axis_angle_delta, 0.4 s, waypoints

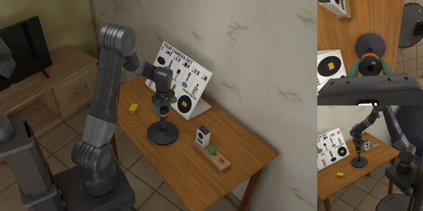R 477 198 160, 0 0 -100, -99 -17 0, 56. Base. Camera -45 -709 1165, 35 65 -68, 88 -48 0

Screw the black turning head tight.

position: 0.0 0.1 0.1; rotation: 0.01 0.00 -1.00 24.5; gripper: 5.1
base: 0.1 0.0 0.0
